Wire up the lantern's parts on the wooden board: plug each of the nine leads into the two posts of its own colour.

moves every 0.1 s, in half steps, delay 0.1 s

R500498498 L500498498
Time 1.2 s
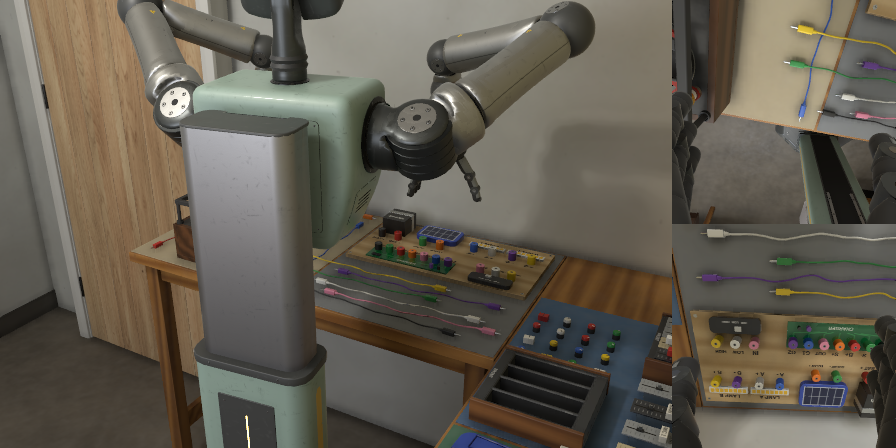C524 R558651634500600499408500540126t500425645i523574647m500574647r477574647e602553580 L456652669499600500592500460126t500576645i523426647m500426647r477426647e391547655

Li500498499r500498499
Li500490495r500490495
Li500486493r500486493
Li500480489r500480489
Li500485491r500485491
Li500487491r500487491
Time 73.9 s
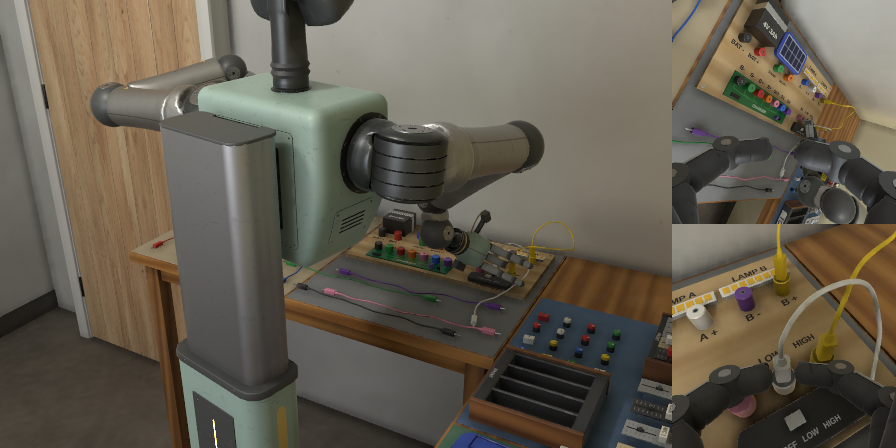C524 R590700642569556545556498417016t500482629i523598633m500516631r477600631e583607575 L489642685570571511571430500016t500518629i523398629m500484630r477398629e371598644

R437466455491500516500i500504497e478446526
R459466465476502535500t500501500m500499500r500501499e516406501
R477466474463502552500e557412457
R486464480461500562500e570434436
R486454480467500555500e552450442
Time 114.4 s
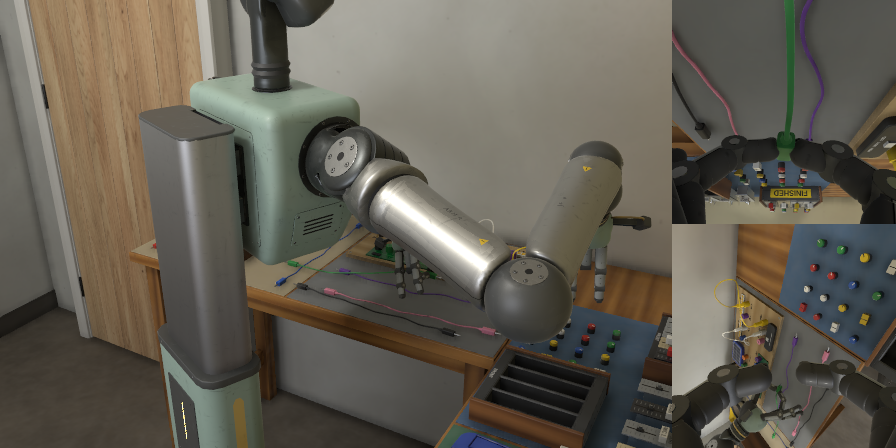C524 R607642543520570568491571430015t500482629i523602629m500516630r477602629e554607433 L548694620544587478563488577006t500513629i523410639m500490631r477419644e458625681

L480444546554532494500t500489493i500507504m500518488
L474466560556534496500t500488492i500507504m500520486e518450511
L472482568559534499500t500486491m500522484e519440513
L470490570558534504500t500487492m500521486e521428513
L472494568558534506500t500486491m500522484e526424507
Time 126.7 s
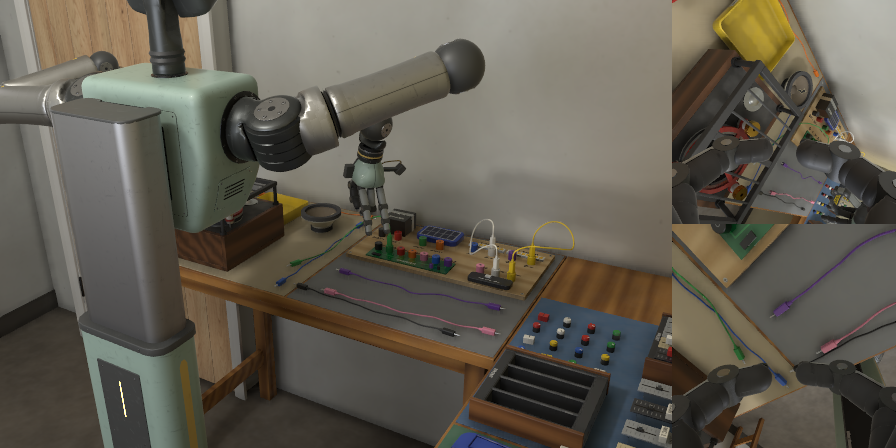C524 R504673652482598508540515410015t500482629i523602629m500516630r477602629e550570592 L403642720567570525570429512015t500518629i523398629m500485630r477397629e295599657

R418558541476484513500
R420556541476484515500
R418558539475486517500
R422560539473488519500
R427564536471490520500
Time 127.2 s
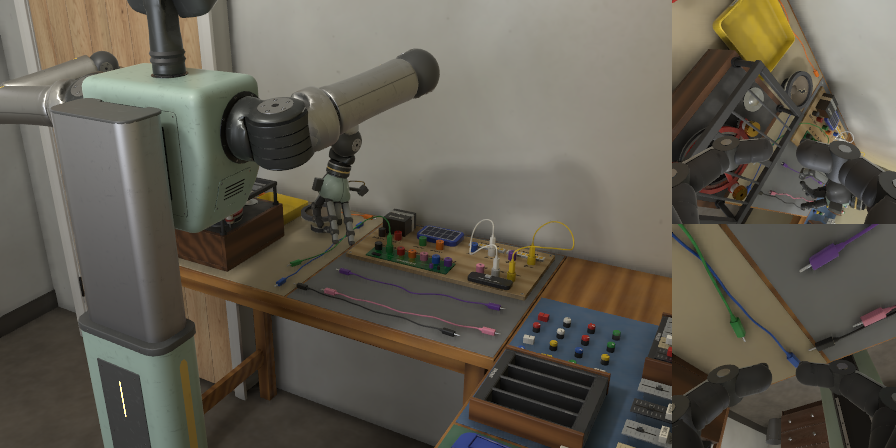C524 R481689664469593480552499414015t500482629i523602629m500516630r477602629e531584622 L403642720567570525570429512015t500518629i523398629m500485630r477397629e295600657

R444568528475490519500
R461570519481492516500
R481556509489498508500
R496536503
R502516498502500500500
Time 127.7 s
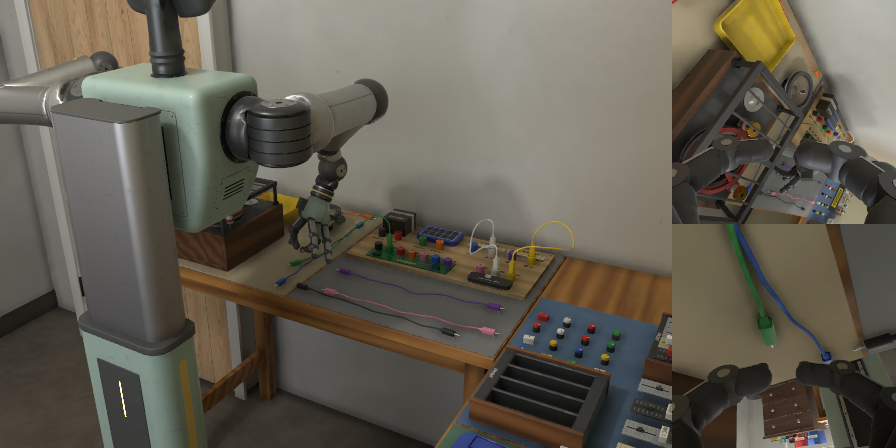C524 R469706669459583461557490419015t500482629i523602629m500516630r477602629e512600635 L403642720567570525570429512015t500518629i523398629m500485630r477397629e295599657

hold
R502498498
hold
hold
hold
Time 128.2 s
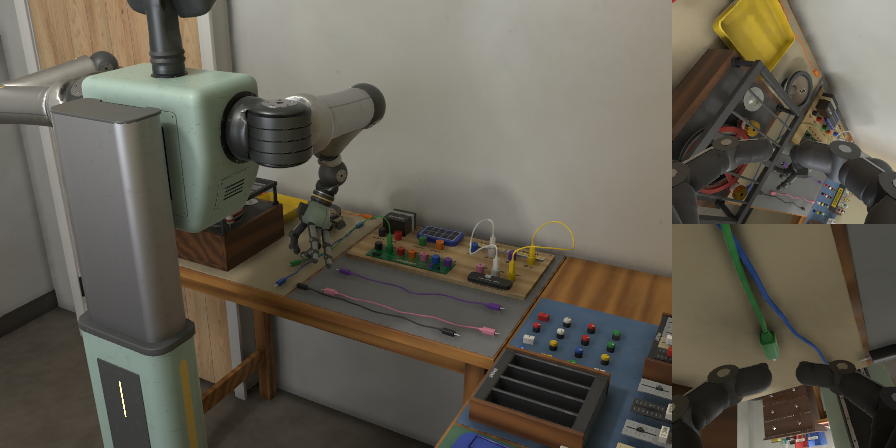C524 R469707669460583462558491419015t500482629i523602629m500516630r477602629e512600635 L403642720567570525570429512015t500518629i523398629m500485630r477397629e295599657

R504498497
R505498495
hold
hold
hold
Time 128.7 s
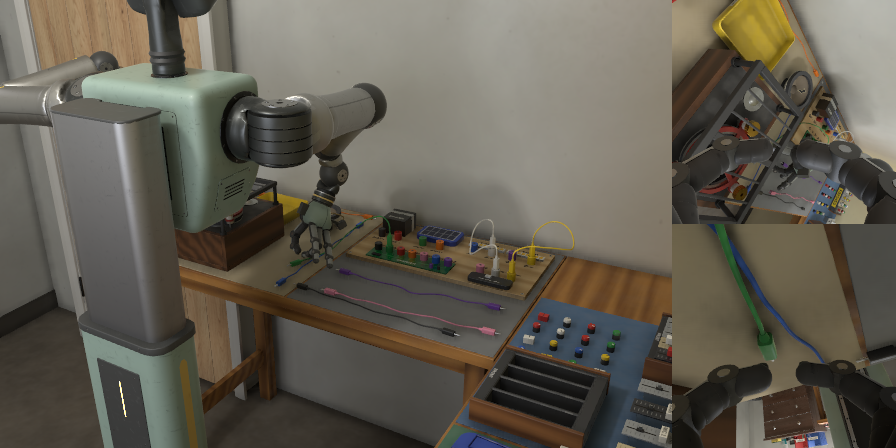C524 R470707669460583462558491419015t500482629i523602629m500516630r477602629e512600634 L403642720567570525570429512015t500518629i523398629m500485630r477397629e295599657

R498502498
R494504501500498500500
R492506501
R492506501500498500500
R494506501502496500500
R494506499
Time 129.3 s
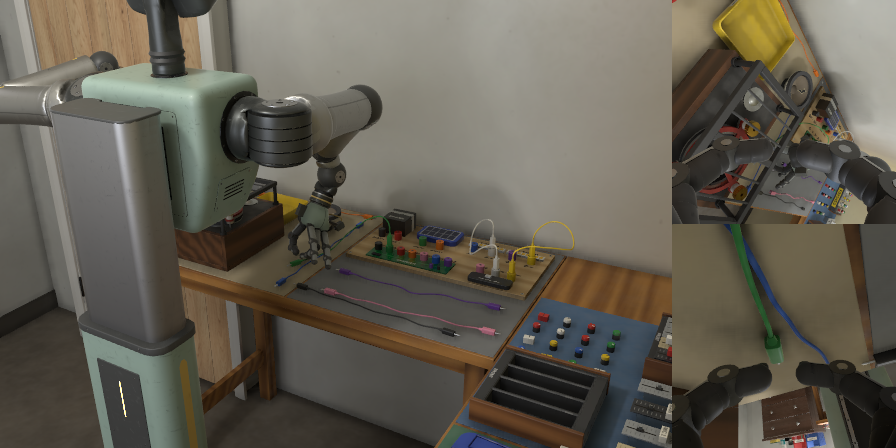C524 R468709670460583461559491420015t500482629i523602629m500516630r477602629e509601636 L403642720567570525570429512015t500518629i523398629m500485630r477397629e295599657

R496508499500498500500
R498508498
R500510498
R499510496
R499510496
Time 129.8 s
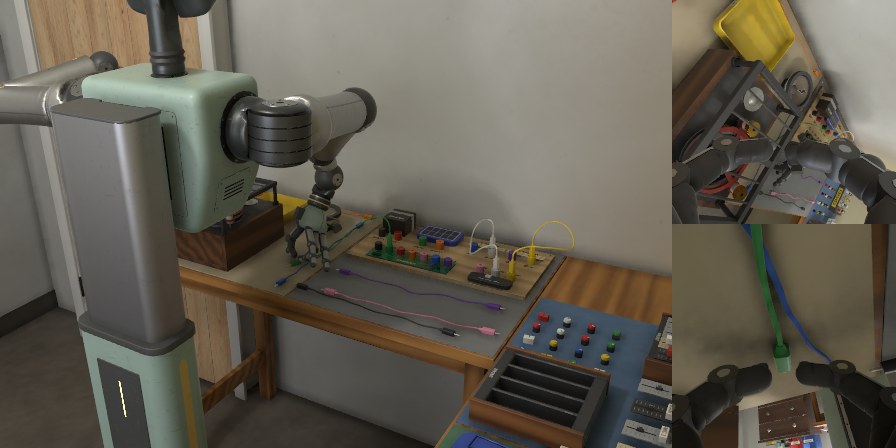C524 R467712670461583461560491421015t500482629i523602629m500516630r477602629e507604637 L403642720567570525570429512015t500518629i523398629m500485630r477397629e295599657

R502508498
R502508498
R501510496
R499510496
R501496496
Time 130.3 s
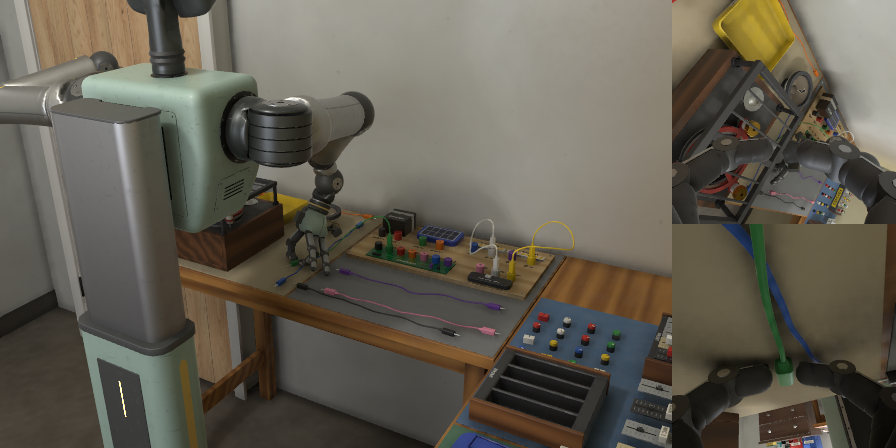C524 R467714671461583461560491421015t500483627i523603629m500516630r477602629e505605637 L403642720567570525570429512015t500518629i523398629m500485630r477397629e295599657

R503496495t500499502
Rt500499502
Rt500499501
hold
hold
R501500496t500503500m500497500
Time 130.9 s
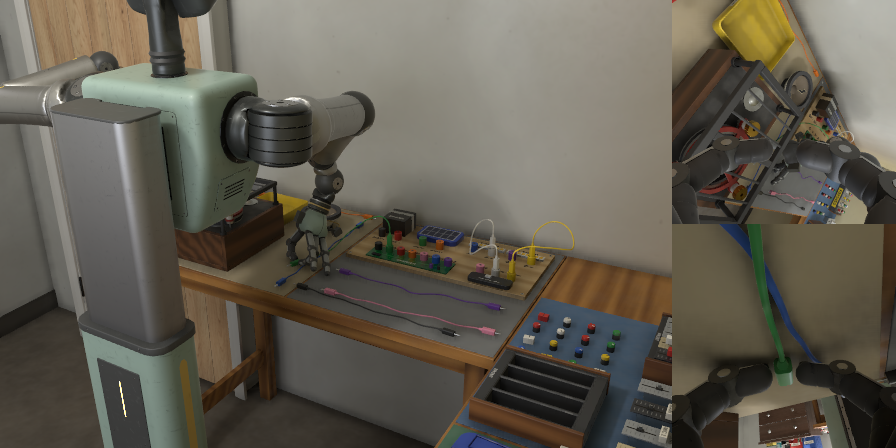C524 R467714671461583461560491421015t500483629i523603629m500516630r477602629e506605637 L403642720567570525570429512015t500518629i523398629m500485630r477397629e295599657

R501502496t500505500m500495500
hold
Rm500495500
Rt500501499m500496498
Rt500506496i500495504m500487492r500497503
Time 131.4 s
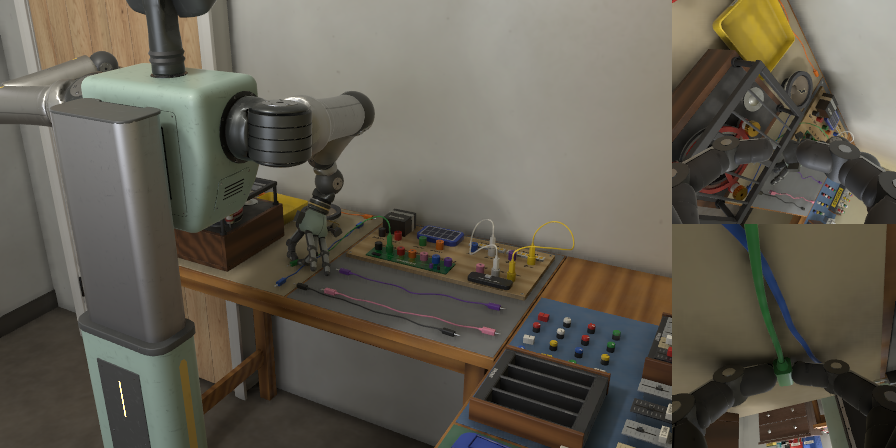C524 R467714671461583461560491421008t500486629i523603629m500512631r477602629e506605637 L403642720567570525570429512015t500518629i523398629m500485630r477397629e295599657

Rt500512492i500494505m500480485r500495504
Rt500513492i500494505m500479485r500494505
Rt500514491i500494505m500478485r500494505
Ri500494505r500494505
R499498496i500494505r500493505
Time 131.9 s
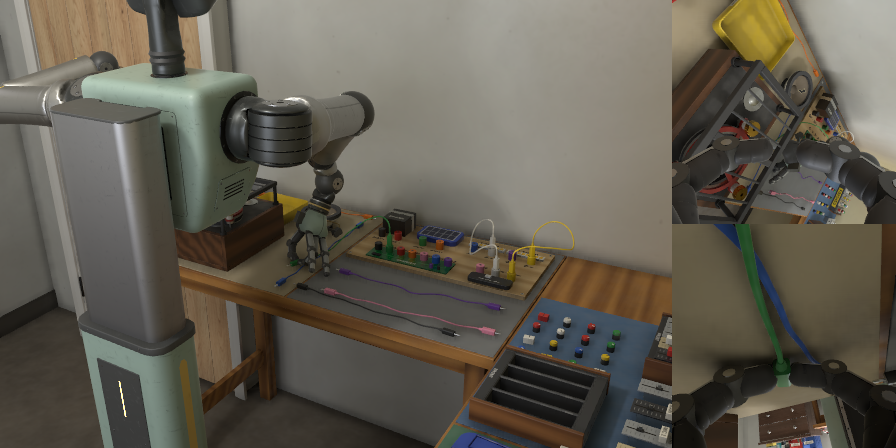C524 R467714670461583460560490421006t500486628i523600631m500510630r477595635e506605637 L403642720567570525570429512015t500518629i523398629m500485630r477397629e295599657

R499482496i500494505r500493504
R498460498i500494505r500493504
R500428498t500513492i500494505m500480486r500493504
R501402496504500497500t500510495i500493505m500485491r500493504
R501390496515498491500t500507496m500488493r500493504
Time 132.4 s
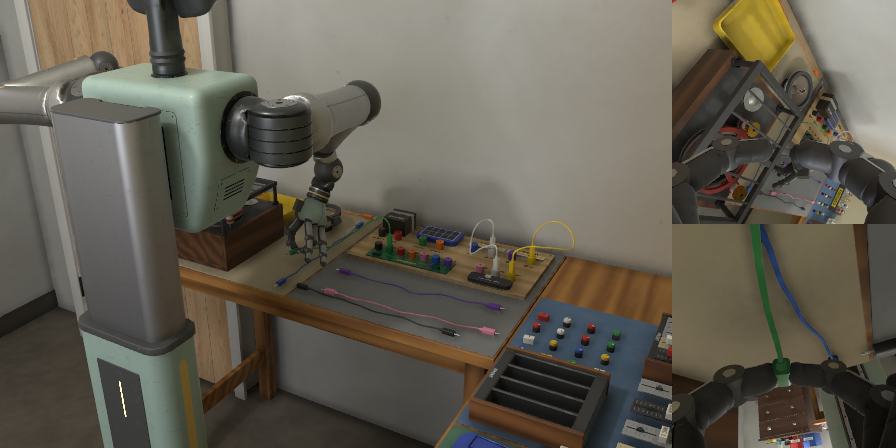C524 R467700670462584462560491421006t500486628i523592638m500510630r477584642e512594635 L403642720567570525570429512015t500518629i523398629m500485630r477397629e295600657

R503392495525496483500t500506497m500490494r500493503
R520400498533494478500
R542414505534492475500
R567440512533490478500
R588466516531490478500
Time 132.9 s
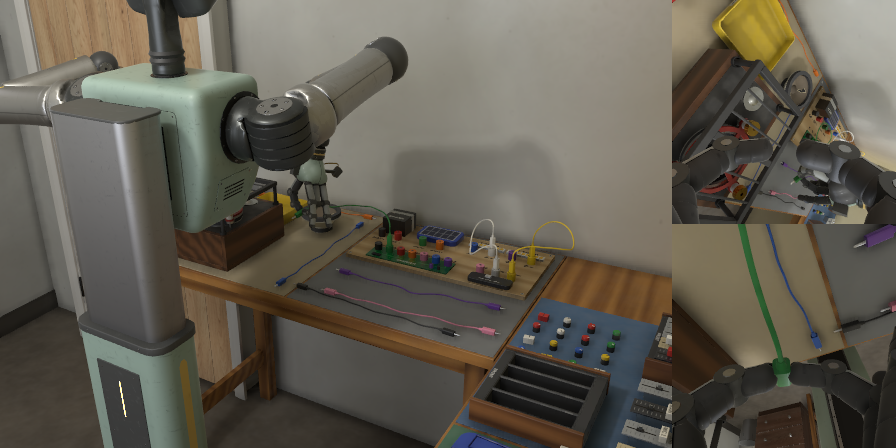C524 R476676672482597487564502423006t500486628i523586642m500510630r477577645e525571624 L403642720567570525570429512015t500518629i523398629m500485630r477397629e295599657

R599480519531490478500
R601484520529490479500
R601486518527488479500
R601486518527488479500
R601488520526488477500
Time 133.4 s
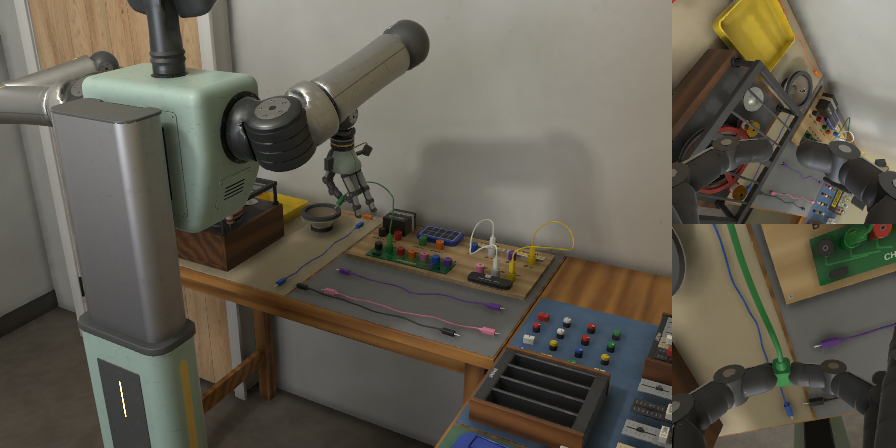C524 R504672679502599512573507432006t500486628i523586642m500510630r477577645e534563612 L403642720567570525570429512015t500518629i523398629m500485630r477397629e295600657

R599488521528488477500
R599488519530490476500e548524451
R597488517532490474500t500508495i500503498m500487492e555540445
R598490515533490472500t500507496m500488493e545532447
R593492518535492469500t500509495m500486492e543540445
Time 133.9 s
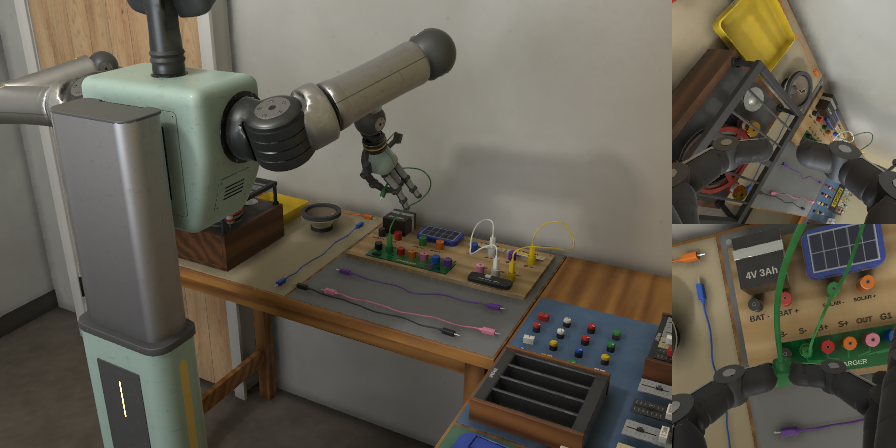C524 R532669686522589541581507442006t500486628i523586642m500510630r477577645e546568598 L403642720567570525570429512015t500518629i523398629m500485630r477397629e295599657

R589502518537494469500t500510494m500484490e543554443
R583514519539494468500t500512493m500482488e540568442
R566538516537494471500t500513492m500480486e534584451
R543560512536496473500t500514491m500478484e524598467
R528576509527498479500e511598484
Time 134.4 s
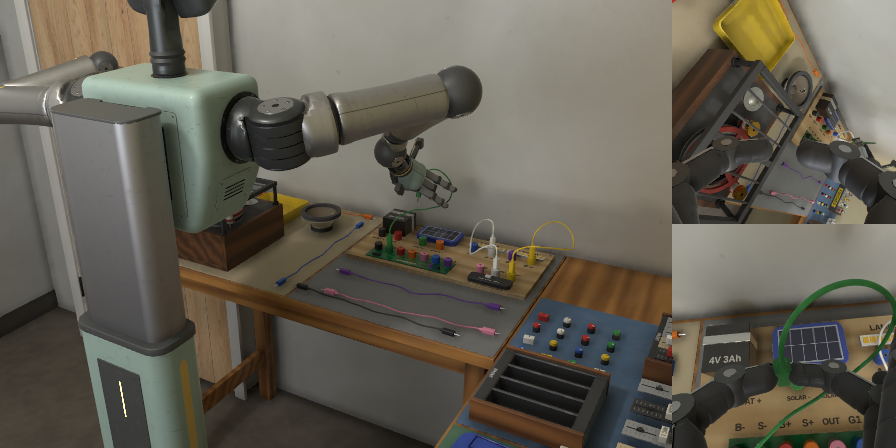C524 R551676692540562568586502448006t500487628i523586642m500510630r477577645e555587585 L403642720567570525570429512015t500518629i523398629m500485630r477397629e295600657

R515584505516500487500t500515490m500477483e496582509
R505572507509500494500
R499548506
R498526502t500513492m500479486
Rt500510494i500501499m500484490r500498501
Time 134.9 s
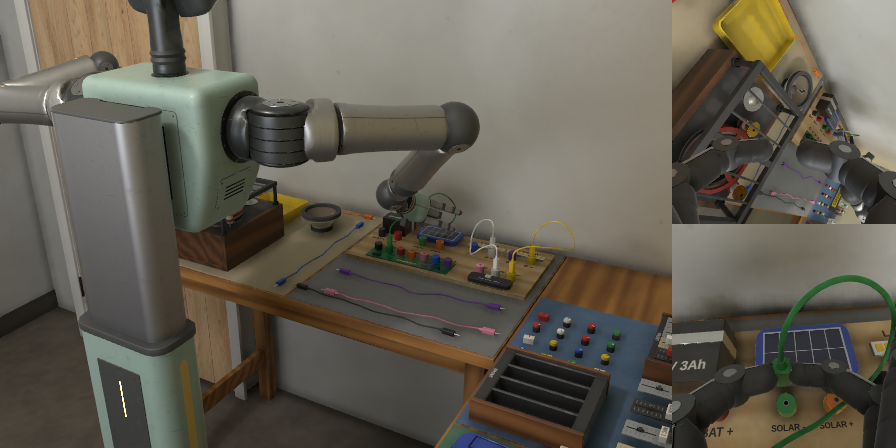C524 R554692693544554572585500448006t500487628i523586642m500510630r477577645e554600588 L403642720567570525570429512015t500518629i523398629m500485630r477397629e295599657

R498500498t500507496m500488493
R498500498i500502499r500499501
Rr500501500
hold
hold
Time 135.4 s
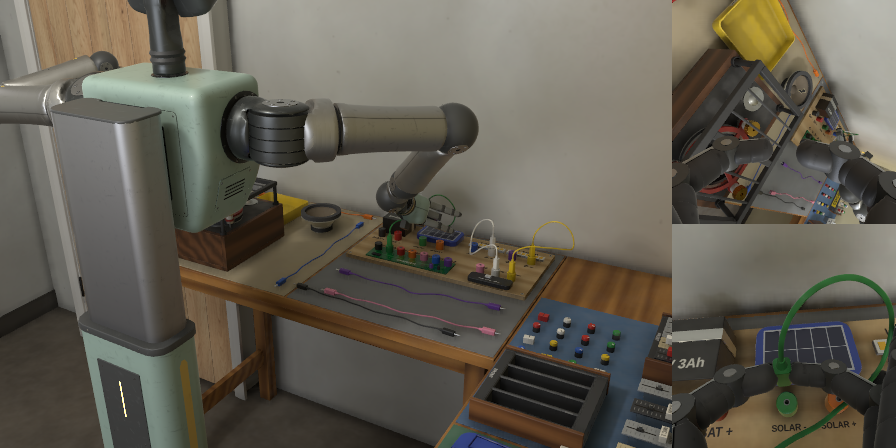C524 R554692693543554572586500448006t500487629i523587642m500510630r477577646e554600588 L403642720567570525570429512015t500518629i523398629m500485630r477397629e295599657

R498498498
hold
hold
R500502498
R496514491500500498500t500509495i500502499m500485491r500501499
R493528483499500496500
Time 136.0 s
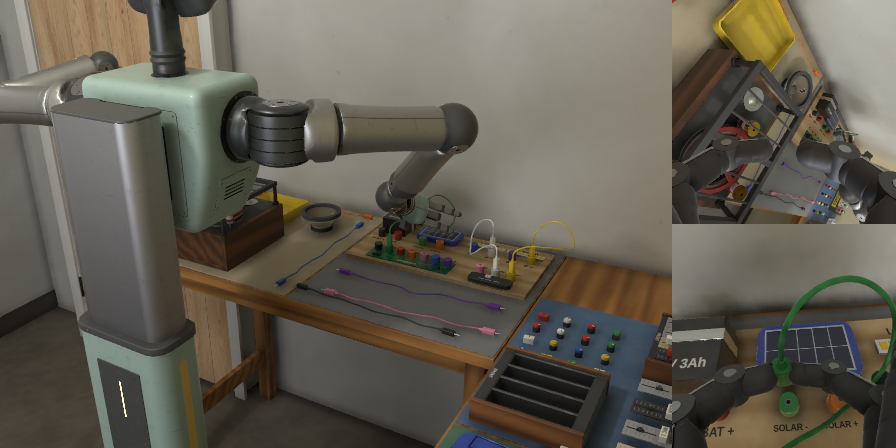C524 R553692694543554572586500448006t500487629i523587641m500510630r477577646e554601589 L403642720567570525570429512015t500518629i523398629m500485630r477397629e295599657

R495528485t500510495m500484491
R499522492502500498500
R502524498
R500528498
R500516498
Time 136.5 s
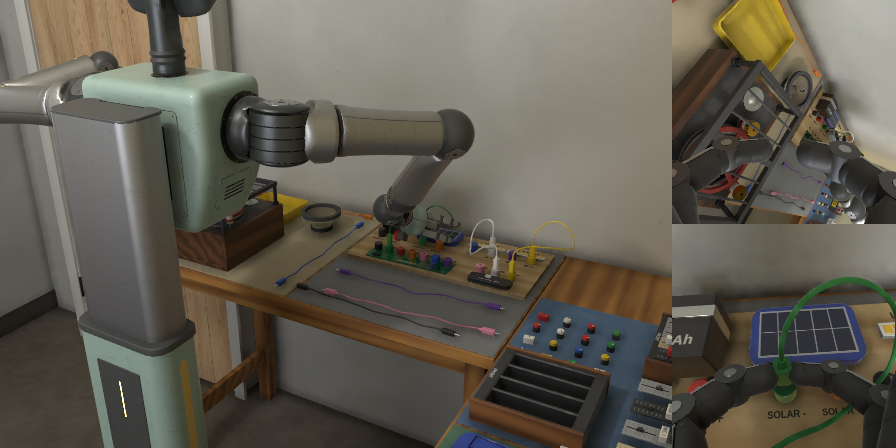C524 R553700692545553572585498448006t500487629i523589640m500511631r477578645e552605592 L403642720567570525570429512015t500518629i523398629m500485630r477397629e295599657

R499512494t500512493m500481488
Rt500514491m500478484
Rt500516490m500475482
R502506498t500516489m500474481
R502504498t500512492i500503497m500480486r500506497
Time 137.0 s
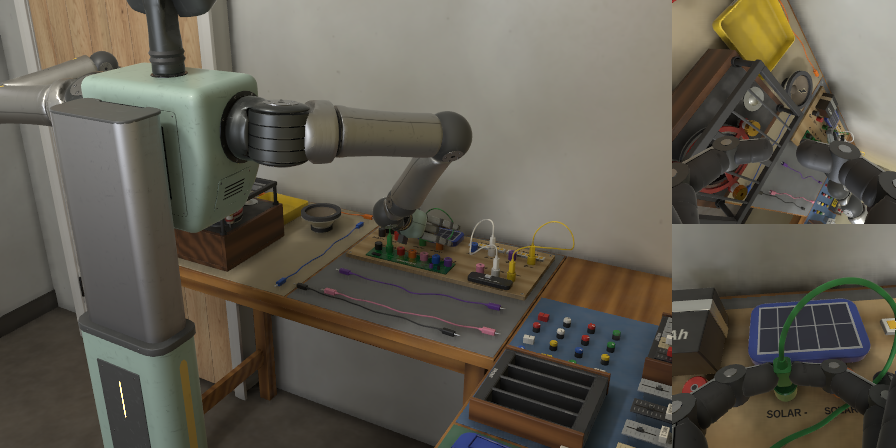C524 R552701692545553572585499448006t500487629i523589640m500511631r477578645e552605592 L403642720567570525570429512015t500518629i523398629m500485630r477397629e295599657

R502500500t500504497i500506495m500493495r500514493
R504498501t500498500i500513490m500503499r500518489
R507498505t500497500i500512491m500504500r500514491
Rt500497501m500504501r500512491
Rt500497501m500503501
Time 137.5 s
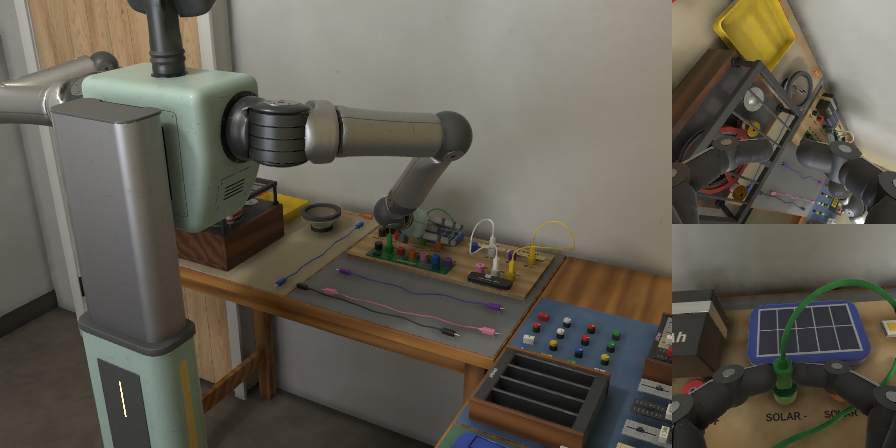C524 R553701693545553572586498448011t500485628i523601631m500514630r477596635e552605592 L403642720567570525570429512015t500518629i523398629m500485630r477397629e295599657

Rm500501500r500505496
Rt500499500
Rt500501500m500499500
Rt500501500
Rt500504500m500497500
R500500498t500505500m500495500
R500502498m500495500
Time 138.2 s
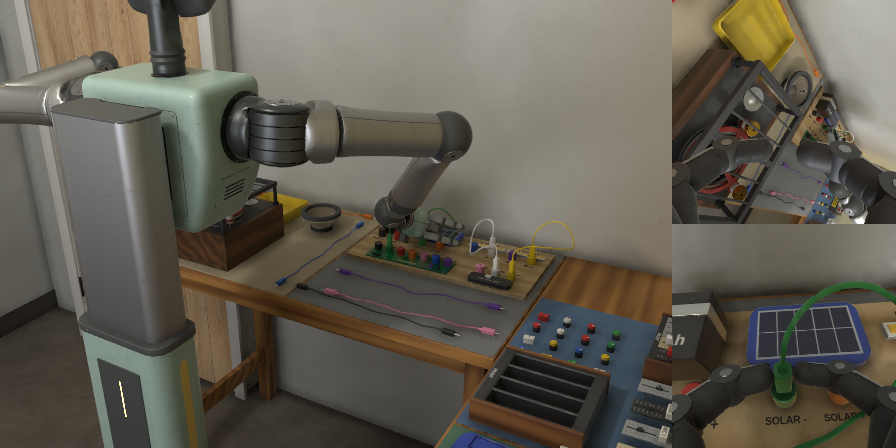C524 R553701693545553572586498448011t500485629i523602630m500513631r477602630e552605592 L403642720567570525570429512015t500518629i523398629m500485630r477397629e295599657

R500504498t500500499m500499499
R499512496t500507495i500499501m500487492r500498502
R499522494t500515490i500496503m500476483r500494505
R497526492t500519486i500493506m500470476
R498524490i500494505m500471478r500494505
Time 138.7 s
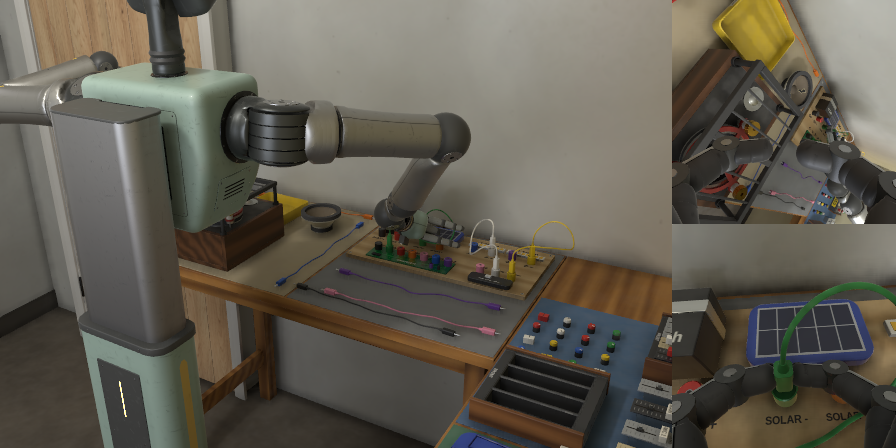C524 R553703693545552572585499448006t500487628i523599632m500511629r477599633e551607593 L403642720567570525570429512015t500518629i523398629m500485630r477397629e295599657

R498526488i500494505r500494505
R498526488496498501500i500493505r500493505
Ri500494504
hold
Rt500519487i500496503m500471477r500495503
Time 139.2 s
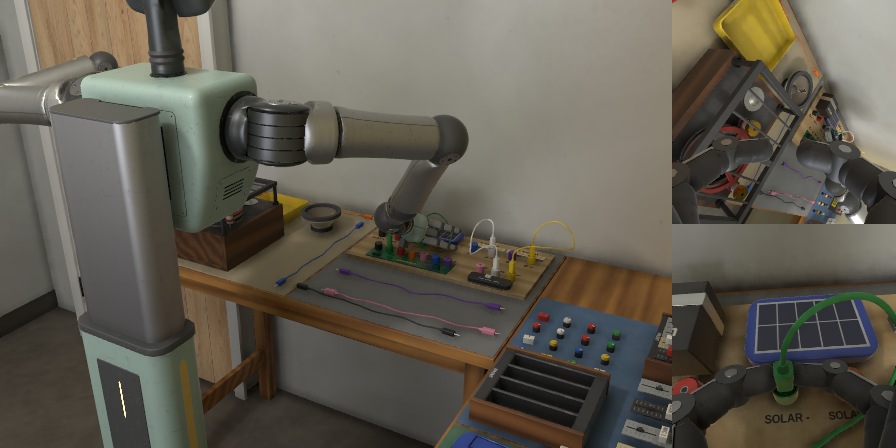C524 R553704693545553572586499448006t500487628i523590639m500511630r477590639e551608593 L403642720567570525570429512015t500518629i523398629m500485630r477397629e295599657

Ri500496503r500495503
R499510492t500515490i500499500m500475483r500499500
R500502498t500506496i500508494m500489493r500509494
R502500498t500497500m500502500r500513491
R500498498t500495501i500517487m500505501r500513491
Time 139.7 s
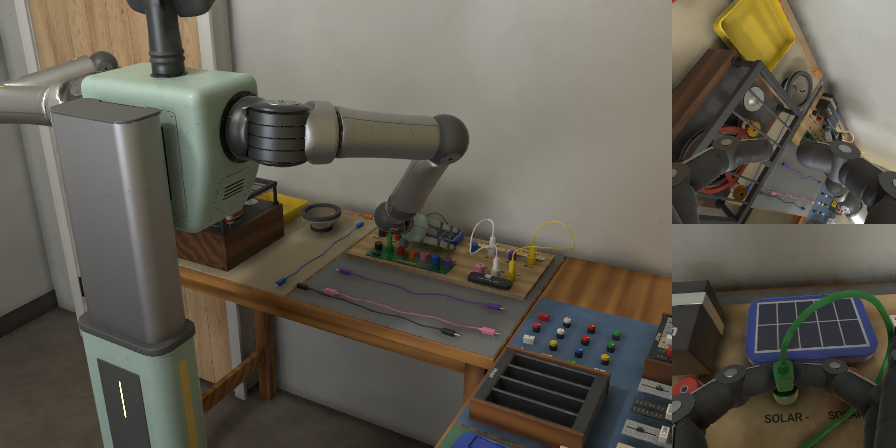C524 R553704693544553572586498448006t500487628i523588640m500511629r477591638e551607593 L403642720567570525570429512015t500518629i523398629m500485630r477397629e295599657

R493492485t500495501m500506501r500509493
R484482470t500495501m500505501
R470466445t500498501i500504496m500502501
R455452421
R446446406i500502498m500499500
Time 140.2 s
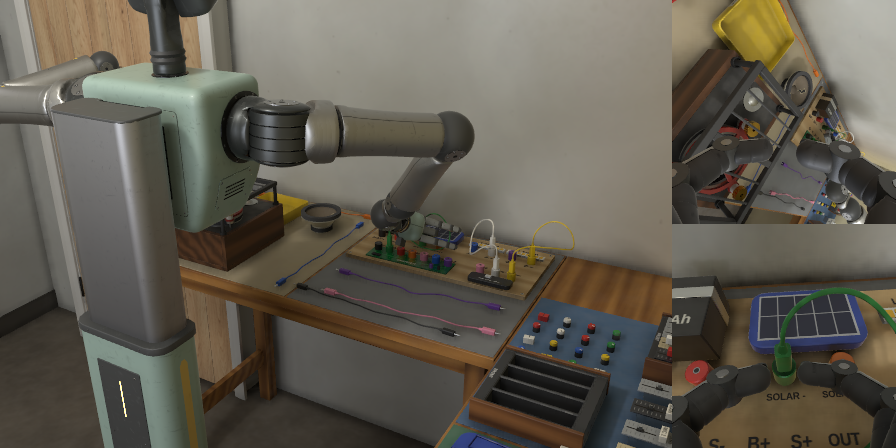C524 R548699684544554572586498449018t500481629i523601631m500517631r477602630e555602586 L403642720567570525570429512015t500518629i523398629m500485630r477397629e295599657

R442448403i500502498
R452464425493500505500e517484448
R465482455484500511500i500504496e515508436
R472488469480500514500t500501500i500504496e510514445
R476488470478500514500i500503498e501506473
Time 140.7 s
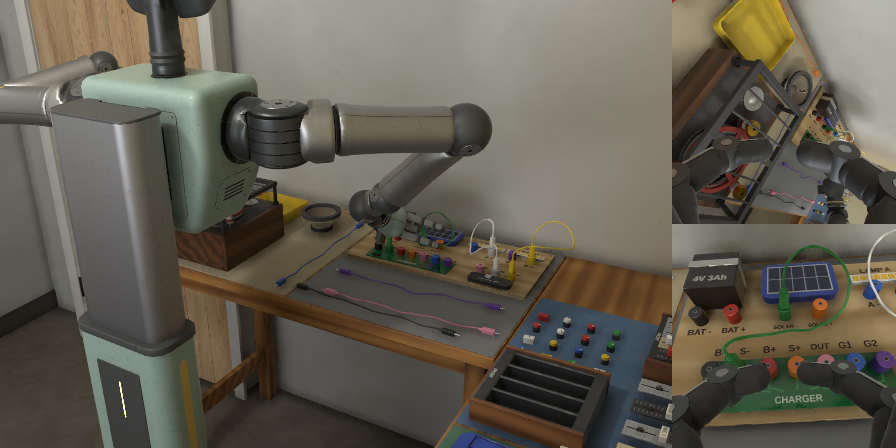C524 R535689666541561568586499449017t500482629i523600632m500516631r477602629e559599571 L403642720567570525570429512015t500518629i523398629m500485630r477397629e295599657

R474490470476502515500e498494511
R463494474472502515500i500503497e492478554
R454498480469502518500i500502498e484466580
R450502481465502519500i500501499e481468583
R436504481460504524500e471474585
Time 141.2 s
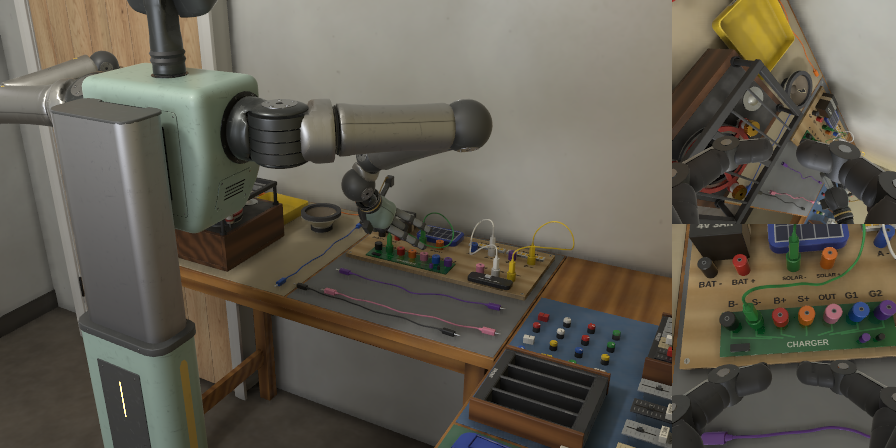C524 R525688658531581550586500448016t500482629i523603629m500516631r477602629e556593583 L403642720567570525570429512015t500518629i523398629m500485630r477397629e295599657

R416510483454504527500e463480598
R401514481452504527500
R395514481454504527500e448490593
R393516481456504524500e442486592
R395514481457504522500e442498584
